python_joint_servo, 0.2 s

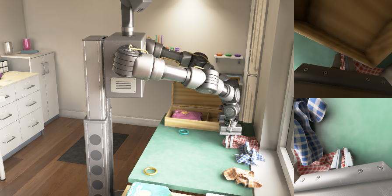R joints 77 -9 -121 44 -58 11 64, 589 -24 14, 1 3 -100, -100 7 -1, 11. L joints 77 4 -117 48 -60 9 53, 614 144 13, 0 0 -100, 100 6 0, 13. Torso joints 748. Base. Camera 209 -1473 742, -4 95 -31, 100 4 1
right.servo_j([1.346, -0.163, -2.120, 0.767, -1.015, 0.196, 1.119])
right.gripper.move(0.011)
left.servo_j([1.351, 0.069, -2.050, 0.833, -1.048, 0.152, 0.918])
left.gripper.move(0.013)
torso.move(0.748)
base.move(0.000, 0.000, 0.000)

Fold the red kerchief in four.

right.servo_j([1.340, -0.162, -2.121, 0.759, -1.012, 0.207, 1.113])
right.gripper.move(0.008)
left.servo_j([1.347, 0.059, -2.057, 0.816, -1.052, 0.156, 0.915])
left.gripper.move(0.010)
